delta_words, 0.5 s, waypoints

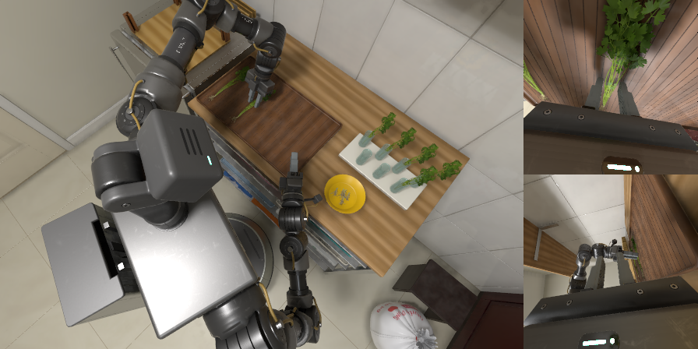R 113 800 371, 7 0 100, 0 100 0, 22. L -28 898 672, -26 93 -25, 70 0 -71, 28. Base. Camera 919, 0 93 36, 100 0 0

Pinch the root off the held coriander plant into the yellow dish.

R right 0 L right 0 close 7 B500500500
